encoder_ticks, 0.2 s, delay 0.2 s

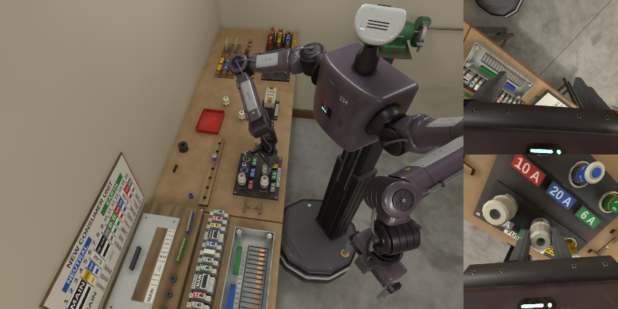R joints 71 45 -110 120 -66 -28 -23, 301 -154 79, 0 0 -100, 8 -100 0, 33. L joints -3 139 -3 97 -74 48 104, 403 481 470, 0 0 -100, 0 100 0, 110. Torso joints 924. Base. Camera 771 594 1249, -24 -59 -77, -90 43 -5
2852,2565,801,3414,1292,1726,1782,33,2013,3629,2009,3148,1202,2589,3226,110,924,0,0,2048

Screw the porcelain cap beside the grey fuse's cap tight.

2796,2581,869,3410,1255,1709,2349,1,2013,3630,2010,3149,1202,2589,3226,110,923,0,0,2048
